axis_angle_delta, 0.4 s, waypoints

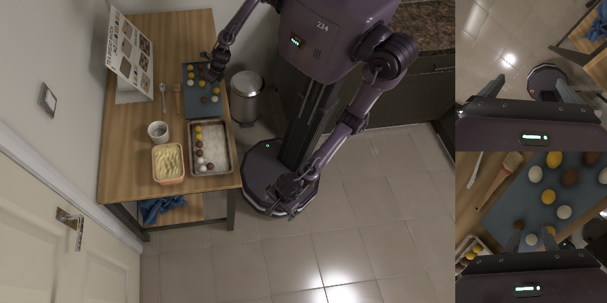R 205 -413 879, 21 -19 -96, -95 -28 -15, 44. L 423 240 912, 0 0 -100, 0 -100 0, 110. Base. Camera 824 379 2014, -33 -36 -87, -74 68 1

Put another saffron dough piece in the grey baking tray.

right position: -3.9 0.3 0.0; rotation: 0.63 0.60 -0.49 16.6
left position: 0.0 0.0 0.0
base: 0.0 0.0 0.0
